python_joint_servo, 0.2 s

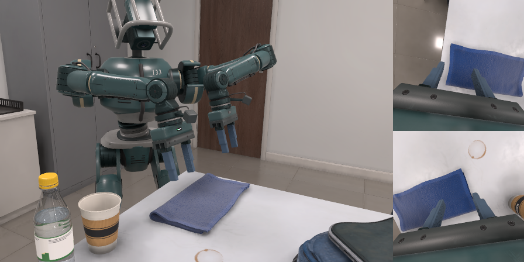R joints 99 3 -99 54 -82 71 -167, 617 32 887, 25 19 -95, 61 -79 0, 60. L joints 122 45 -120 114 -89 80 -73, 454 230 888, 21 19 -96, 68 -73 1, 60. Torso joints 268. Camera 1345 -165 1196, -92 29 -26, 30 95 2
right.servo_j([1.726, 0.052, -1.728, 0.940, -1.430, 1.234, -2.914])
right.gripper.move(0.060)
left.servo_j([2.122, 0.791, -2.095, 1.992, -1.545, 1.392, -1.273])
left.gripper.move(0.060)
torso.move(0.268)

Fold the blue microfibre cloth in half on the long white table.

finish()
